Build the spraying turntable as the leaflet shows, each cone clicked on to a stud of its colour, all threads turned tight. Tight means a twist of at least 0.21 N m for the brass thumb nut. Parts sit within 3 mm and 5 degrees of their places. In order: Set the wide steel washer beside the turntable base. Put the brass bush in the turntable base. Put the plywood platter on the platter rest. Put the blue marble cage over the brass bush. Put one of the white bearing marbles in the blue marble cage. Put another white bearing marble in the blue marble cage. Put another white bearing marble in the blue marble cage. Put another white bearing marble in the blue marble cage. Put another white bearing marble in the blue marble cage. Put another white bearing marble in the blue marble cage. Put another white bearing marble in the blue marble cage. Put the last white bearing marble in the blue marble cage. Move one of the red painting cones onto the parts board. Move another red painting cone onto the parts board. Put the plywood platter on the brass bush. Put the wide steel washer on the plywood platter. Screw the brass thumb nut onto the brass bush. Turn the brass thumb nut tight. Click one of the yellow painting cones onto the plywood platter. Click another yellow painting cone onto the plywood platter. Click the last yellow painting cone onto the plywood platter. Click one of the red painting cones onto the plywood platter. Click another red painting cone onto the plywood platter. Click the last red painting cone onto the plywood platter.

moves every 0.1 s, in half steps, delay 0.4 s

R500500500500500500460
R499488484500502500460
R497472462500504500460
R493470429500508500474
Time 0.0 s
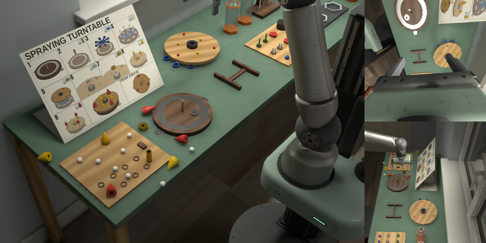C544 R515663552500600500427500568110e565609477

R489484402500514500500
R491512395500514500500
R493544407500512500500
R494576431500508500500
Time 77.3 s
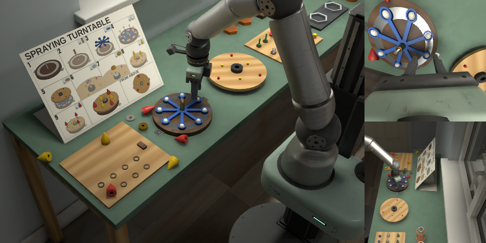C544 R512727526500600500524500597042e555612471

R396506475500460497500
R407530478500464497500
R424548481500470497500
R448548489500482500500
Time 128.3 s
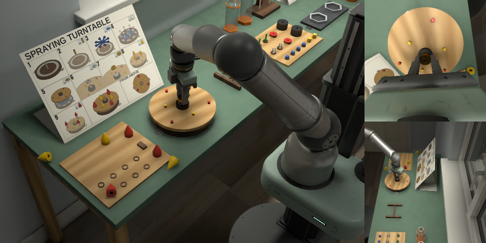C544 R502725514500600500529500404027e530628437

hold
hold
hold
hold
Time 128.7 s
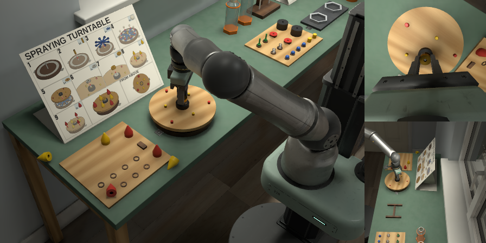C544 R502725514500600501470501405029e523636431

hold
R500502500500452500500e511484512
R500502500500406500500
R501500501500392500500
R500498500500390500500
R499498501500390500500
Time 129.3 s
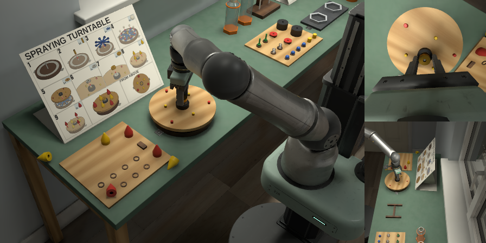C544 R502725513500600500470500405036e523636431

R499500501500390500500
R500500500499390499500e533472535
R500498500500390500500
R500500500500390500500
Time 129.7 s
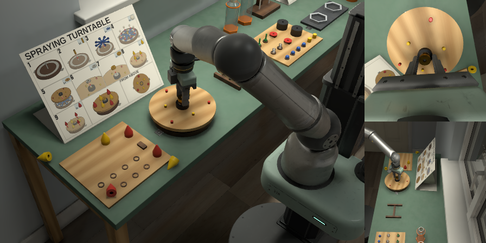C544 R502725513500600500555500416036e533625439

R501500501500392500500
R500500500500392500500
R500500500500390500500
R500500500500390500500
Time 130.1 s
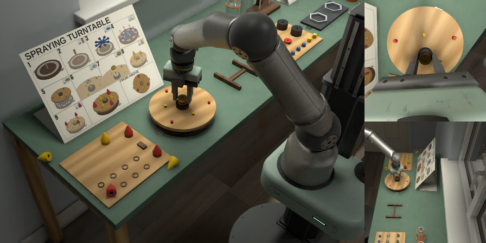C544 R501725513500600500597500476036e539620445

R500500500500390500500
R500500500500390500500e515492522
R500500500500390500500
R500500500500390500500
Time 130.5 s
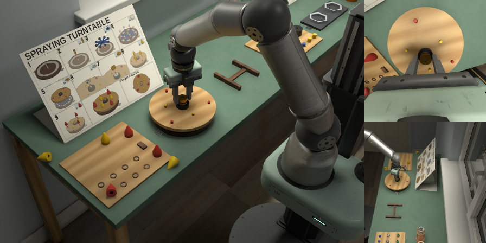C544 R502725513500600500576500564036e547614455

R500498500500390500500
R500500500501390499500
R500500500500390500500
R500500500500390500500
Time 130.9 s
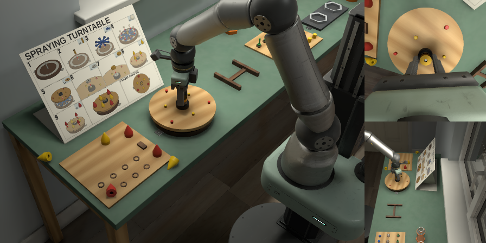C544 R501725513500600500513500599036e550613459

R500500500500392500500
R501500499500392500500
R500500500500390500500
R500500500500390500500
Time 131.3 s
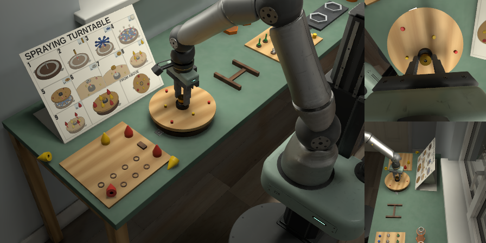C544 R501725513500600500427500568036e554611465

R500500500500398500500
R500500500500436500500
R500500500500478500488
hold
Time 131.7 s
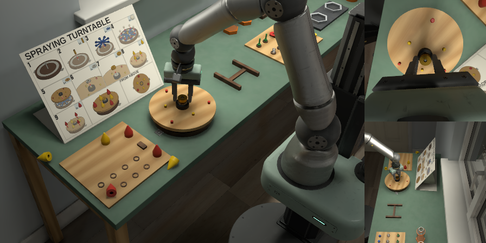C544 R501725513500600500400500490036e557611468

hold
hold
hold
hold
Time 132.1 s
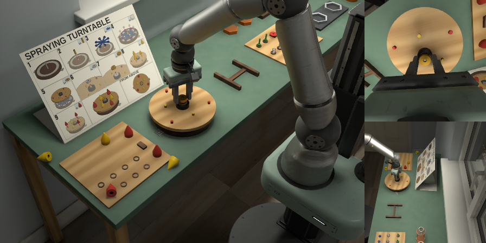C544 R502725514500600500412500453027e558611469

R499500499500548500500
R499500499500594500500
R499500499500610500500
R499500499500612500500
R499500499500610500500e485502478
R500500500500610500500
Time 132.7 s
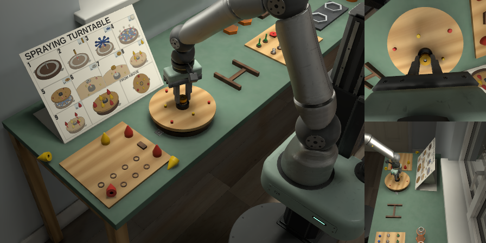C544 R502725514500600500406500467027e557611469

R500500500500610500500
R501500499500610500500
R500500497500610500500
R500500497500610500500
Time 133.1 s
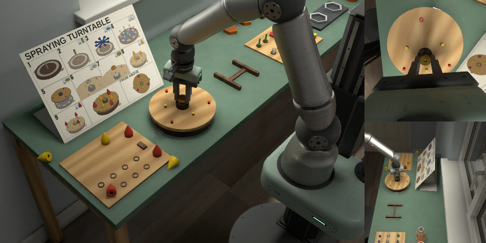C544 R502725514500600500418500557027e554611464

R500500497500610500500
R500500497500610500500
R500500497500610500500e478510468
R500500497500610500500
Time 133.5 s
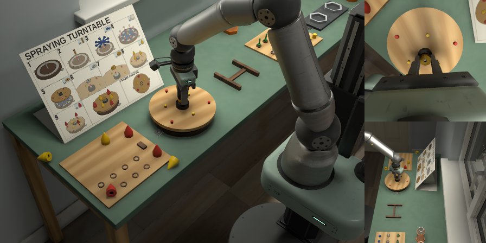C544 R502725514500600500488500599027e551612460

R500500497500610500500
R500500497500612500500
R500500497500610500500
R500500497500610500500
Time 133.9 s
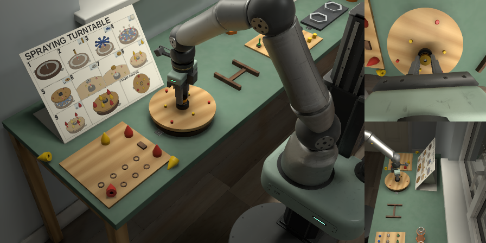C544 R502725514500600500558500581027e547614456

R500500497500610500500e464528460
R500500497500610500500
R500500497500610500500
R500500497500610500500
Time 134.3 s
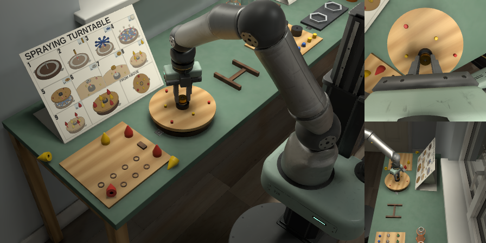C544 R502725514500600500599500510027e542617449

R500500497500610500500
R500500497500610500500e458544462
R499500499500610500500
R499500499500604500500
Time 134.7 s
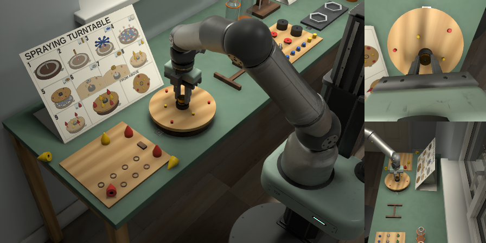C544 R502725514500600500566500425027e532625439

R499500499500564500500
R499500499500522500510
hold
hold
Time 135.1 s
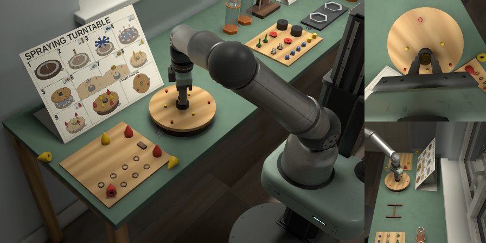C544 R502725514500600500498500400027e525633433

hold
hold
hold
R500500500500452500500
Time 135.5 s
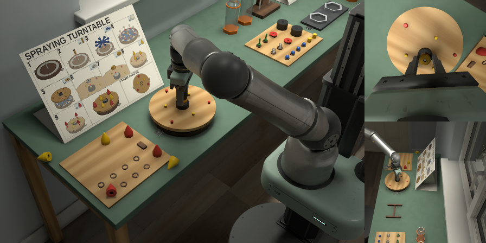C544 R501725513500600500470500405037e523636431

R500500500500402500500e531462523
R501500501500388500500
R500500500500388500500
R500498500500386500500
R500500500500386500500
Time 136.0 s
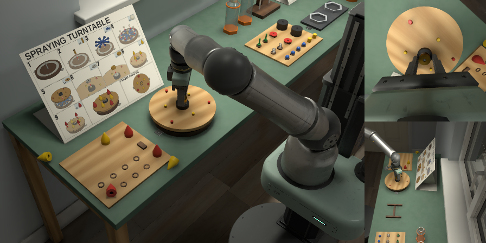C544 R502725513500600500506500400037e526632434

R500500500500388500500
R500500500500388500500e533472535
R500500500500386500500
R500500500500386500500
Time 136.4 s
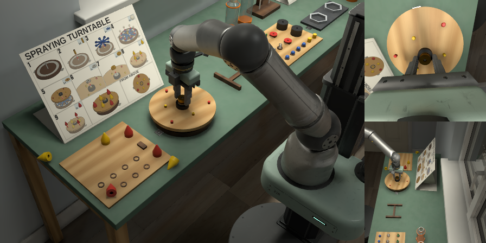C544 R502725513500600500574500432037e533625440

R500498500500388500500
R500500500500388500500
R500500500499386499500
R500500500499386499500
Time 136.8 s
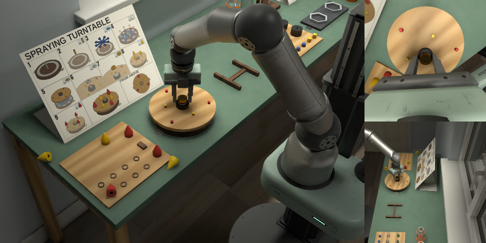C544 R502726513500600500597500524037e543616450

R500500500500388500500
R500500500500388500500
R500500500500386500500e514494517
R500498500500394500500
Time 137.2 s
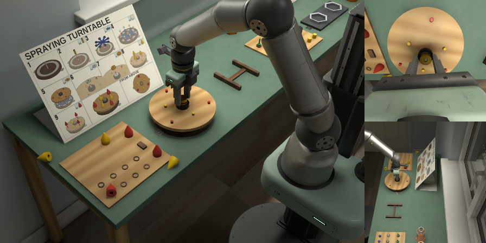C544 R501725513500600500554500584037e547614456

R500500500500436500500
R500500500500478500463
hold
hold
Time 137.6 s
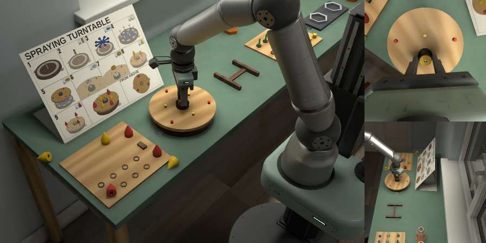C544 R502725513500600500462500593037e552612462

R501500499
hold
hold
R501500499500548500500
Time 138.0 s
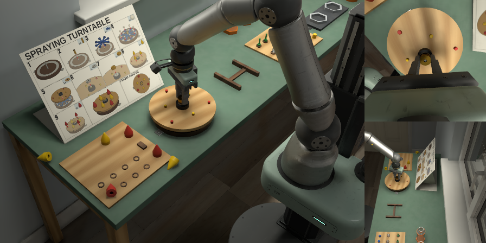C544 R501725514500600500453500588027e552612462

R501500499500596500500
R501500499500610500500
R501500499500612500500
R501500499500614500500
R502500496500612500500e478512468
R502500496500612500500
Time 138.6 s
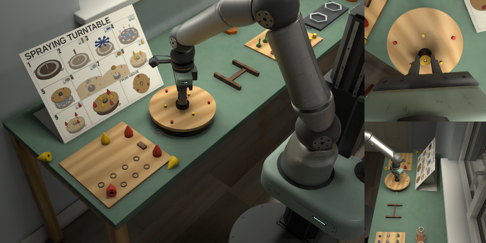C544 R501725514500600500507500600027e550613460

R502500496500614500500
R502500496500614500500
R502500496500612500500
R500500497500612500500e466524458
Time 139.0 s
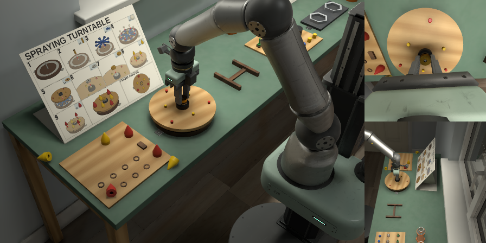C544 R501725514500600500572500569027e547614455

R499500496500612500500
R499500496500612500500
R499500496500604500500
R499500496500566500500
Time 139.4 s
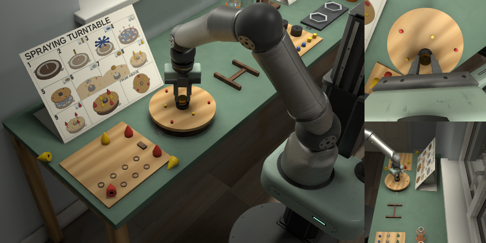C544 R502725514500600500598500481027e539619446

R499500496500524500500
hold
hold
R497500497500514500500
